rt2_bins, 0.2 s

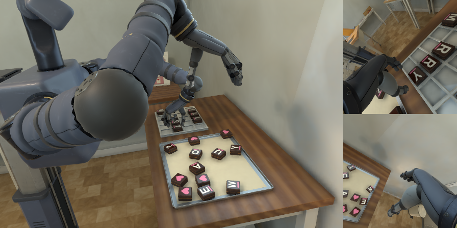R 488 -140 408, 0 0 -100, 100 0 0, 96, tips 15 -12 123, 21 106 124, 4 106 125, -13 107 122, -28 104 102. L 397 341 66, 0 0 -100, 99 -13 0, 52, tips 15 -13 125, 24 -80 125, 6 -81 125, -10 -40 66, -21 -39 59. Camera 374 -742 601, 1 91 -41, 99 -5 -10

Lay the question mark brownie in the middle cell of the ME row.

0 128 128 128 128 128 128 0 128 128 128 128 128 128 128 128 128 128 128 128 128 128 128 118 91 128 128 128 67 114 128 128 128 128 128 128 128 128 128 128 128 128 128 128 128
